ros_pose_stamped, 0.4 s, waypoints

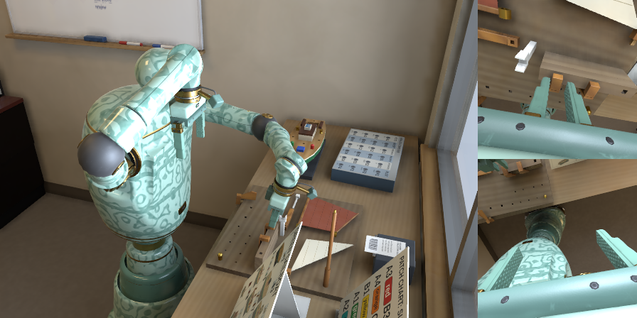R 303 -199 1278, 0 0 -100, 0 -100 0, 110. L 488 -37 955, -21 0 -98, -1 -100 0, 23. Base. Camera 745 -1089 1800, -29 82 -50, 94 33 -1
right_pose: {position: {x: 0.3034, y: -0.1994, z: 1.2783}, orientation: {x: 1.000, y: 0.000, z: -0.001, w: 0.000}}
right_gripper: {position: 0.1100}
left_pose: {position: {x: 0.4882, y: -0.0373, z: 0.9548}, orientation: {x: -0.995, y: 0.005, z: 0.103, w: 0.000}}
left_gripper: {position: 0.0233}
base: {forward: 0.0000, left: 0.0000, turn_left: 0.000}

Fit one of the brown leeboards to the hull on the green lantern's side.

right_pose: {position: {x: 0.3032, y: -0.1993, z: 1.2784}, orientation: {x: 1.000, y: 0.000, z: 0.000, w: 0.001}}
left_pose: {position: {x: 0.4847, y: -0.0368, z: 0.9368}, orientation: {x: -0.995, y: 0.004, z: 0.102, w: 0.000}}
base: {forward: 0.0000, left: 0.0002, turn_left: 0.000}
